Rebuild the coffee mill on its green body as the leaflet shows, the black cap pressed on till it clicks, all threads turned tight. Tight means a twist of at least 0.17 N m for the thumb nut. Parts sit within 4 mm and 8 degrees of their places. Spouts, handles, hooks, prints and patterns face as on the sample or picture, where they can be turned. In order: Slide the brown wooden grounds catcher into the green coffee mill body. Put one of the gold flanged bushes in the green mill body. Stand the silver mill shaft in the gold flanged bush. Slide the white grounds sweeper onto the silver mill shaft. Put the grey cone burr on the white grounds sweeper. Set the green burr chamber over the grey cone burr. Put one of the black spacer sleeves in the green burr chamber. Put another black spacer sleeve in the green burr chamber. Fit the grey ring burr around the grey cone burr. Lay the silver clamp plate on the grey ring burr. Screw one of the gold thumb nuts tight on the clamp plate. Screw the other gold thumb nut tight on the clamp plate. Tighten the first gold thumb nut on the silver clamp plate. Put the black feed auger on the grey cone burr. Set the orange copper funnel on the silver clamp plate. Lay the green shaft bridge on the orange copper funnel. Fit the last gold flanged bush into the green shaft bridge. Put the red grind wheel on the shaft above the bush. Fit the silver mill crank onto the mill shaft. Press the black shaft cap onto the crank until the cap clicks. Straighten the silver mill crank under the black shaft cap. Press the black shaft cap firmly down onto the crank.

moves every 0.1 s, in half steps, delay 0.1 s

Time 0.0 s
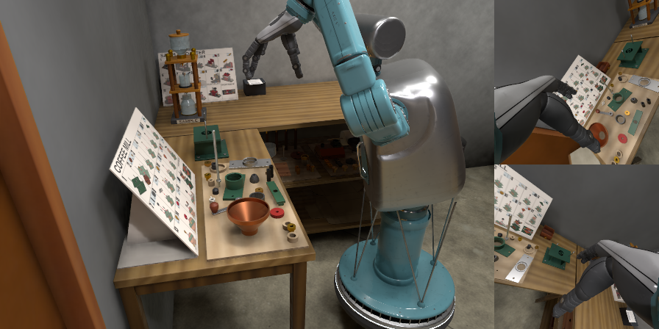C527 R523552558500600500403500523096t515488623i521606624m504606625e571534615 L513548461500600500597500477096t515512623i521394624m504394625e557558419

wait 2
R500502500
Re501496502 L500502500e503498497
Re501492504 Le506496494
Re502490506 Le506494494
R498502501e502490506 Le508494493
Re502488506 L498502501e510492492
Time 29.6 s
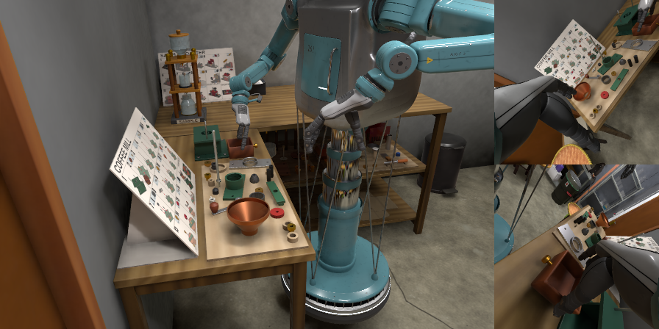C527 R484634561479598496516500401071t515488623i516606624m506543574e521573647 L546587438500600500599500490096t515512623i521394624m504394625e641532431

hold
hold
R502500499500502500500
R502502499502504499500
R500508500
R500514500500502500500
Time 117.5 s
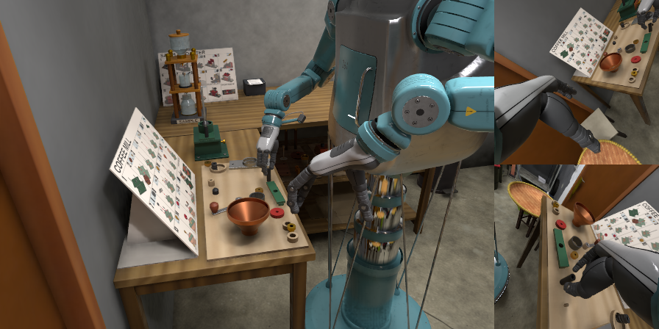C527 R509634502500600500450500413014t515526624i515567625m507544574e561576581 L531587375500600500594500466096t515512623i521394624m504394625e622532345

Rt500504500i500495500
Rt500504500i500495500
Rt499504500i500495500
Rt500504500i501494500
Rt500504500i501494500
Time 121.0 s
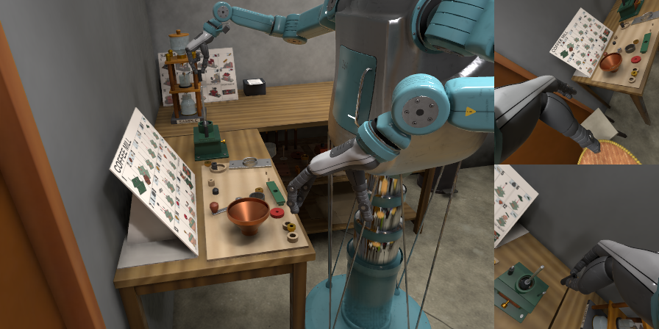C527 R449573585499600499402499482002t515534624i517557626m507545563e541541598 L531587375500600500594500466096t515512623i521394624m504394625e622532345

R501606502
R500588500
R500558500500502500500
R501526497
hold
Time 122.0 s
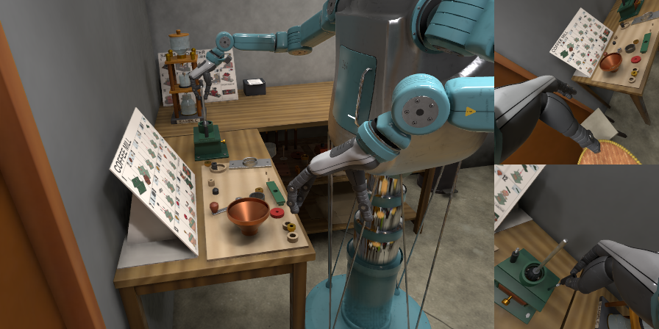C527 R448596585499600500402499482002t516534625i517557626m507545563e544550596 L531587375500600500594500466096t515512623i521394624m504394625e622532345

R503524501501500504500
R498520501
R500512500
R500504500
hold
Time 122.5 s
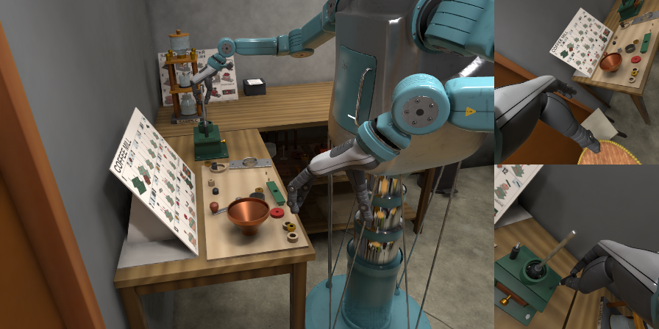C527 R449600585497600501402497482002t516534625i517557626m507545563e545552595 L531587375500600500594500466096t515512623i521394624m504394625e622532345

hold
R500520500
R500540500
R500552500
R498554501
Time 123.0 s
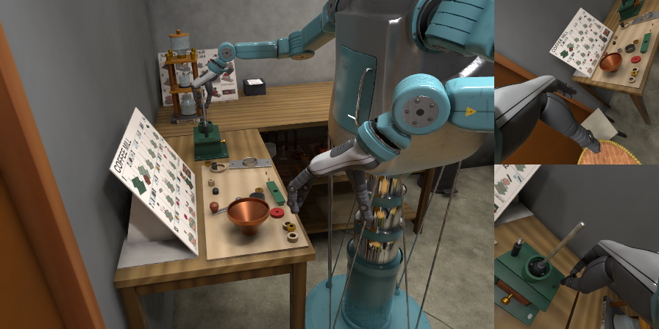C527 R449606585497600501402497482002t516534625i517557626m507545563e545554594 L531587375500600500594500466096t515512623i521394624m504394625e622532345

R499550498
R500540500
R500524500
hold
hold
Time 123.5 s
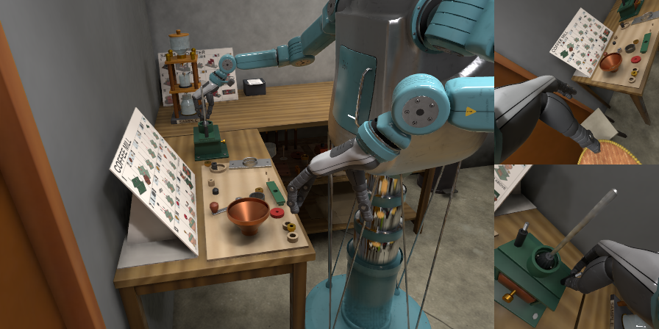C527 R449615585496600501402497482002t516534625i517557626m507545563e545559591 L531587375500600500594500466096t515512623i521394624m504394625e622532345

Rt500505499i500496499
R500500500t500499500i500499500
Ri500501500
Rt500498500i500501500
Rt500498500i500502500
Rt500497500i500503500
Rt500493499i499509499m500499504
R500498500t500489499i499513499
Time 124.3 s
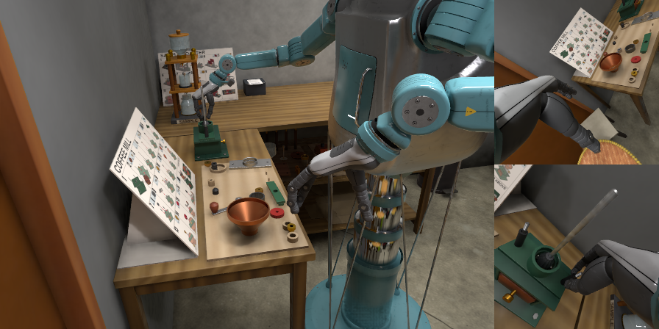C527 R449615585497600501402497482008t516530625i516560626m507545563e545559591 L531587375500600500594500466096t515512623i521394624m504394625e622532345

R500492500t499485499i499517499m499499508
R500482500t499483500i499518500m499499507
R500460500t500483500i500518500m500500506
R500436500t500489500i500512500m500500504
R500412500t500494500
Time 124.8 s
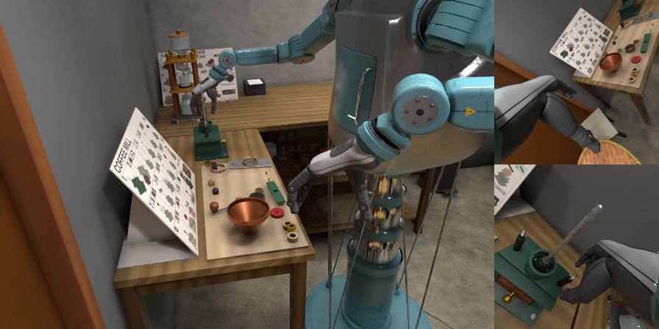C527 R449609585496600501402497483041t515508625i515585625m506543572e545557592 L531587375500600500594500466096t515512623i521394624m504394625e622532345

R498394501
R500386500
R502390495499498498500
R511416472497494497500
R523448445494490496500
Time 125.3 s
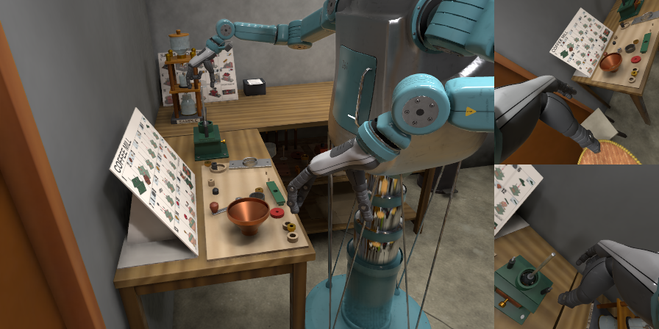C527 R449582584497600501402497482047t515504624i515589625m506543574e545546598 L531587375500600500594500466096t515512623i521394624m504394625e622532345

R533494422492486496500
R537528410490484495500
R540546405488482496500
R540548405488482496500
R540548405488482496500
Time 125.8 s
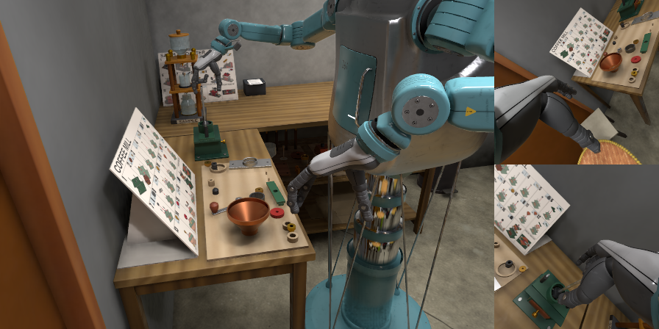C527 R458584562501600493405498468047t515504624i515589625m506543574e547546599 L531587375500600500594500466096t515512623i521394624m504394625e622532345

R540546405489482493500
R540546405489482493500
R538546405490482495500
R537546403490482495500
R537546403490482495500
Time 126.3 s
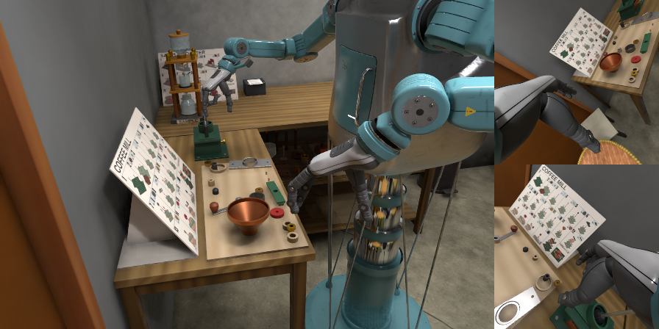C527 R469597536508598484412499453047t515504624i515589625m506543574e548557594 L531587375500600500594500466096t515512623i521394624m504394625e622532345

R538546405489482493500
R540546405491484493500
R540546405491484493500
R539546403491482493500
R538546405491482493500
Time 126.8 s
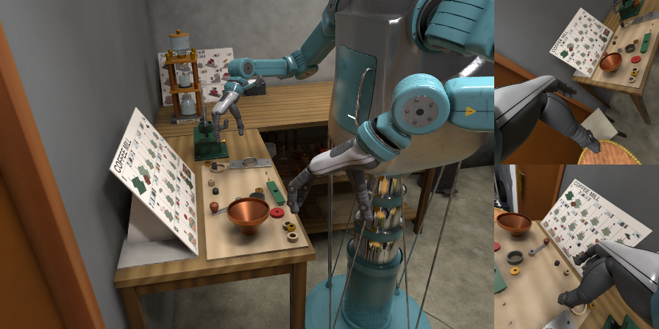C527 R480609510517596478420500440047t515505624i515589625m506543574e546569584 L531587375500600500594500466096t515512623i521394624m504394625e622532345

R538546405491482493500
R538548405491482493500e496546436
R537548403493484492500
R538550405493484492500
R535554415491484493500
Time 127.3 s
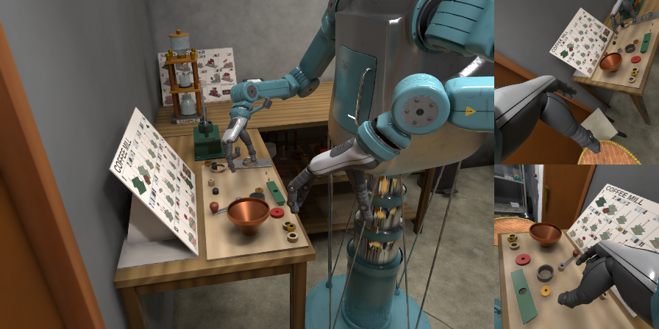C527 R490622485528593474431501428047t515505624i515589625m506543574e544581568 L531587375500600500594500466096t515512623i521394624m504394625e622532345

R525560440494488496500
R514560467
R506538487
R501514497
R498502501500500500500
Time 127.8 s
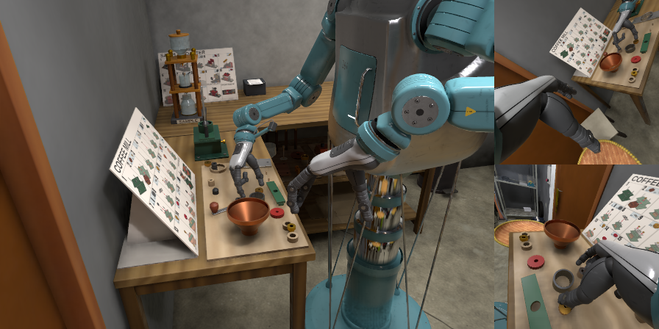C527 R495634473532591473436500423046t515505624i515589625m506543574e544586557 L531587375500600500594500466096t515512623i521394624m504394625e622532345

hold
R500498500
R505502496t500504500i500494500
R515508488499500498500
R518516485t500504500i500494500
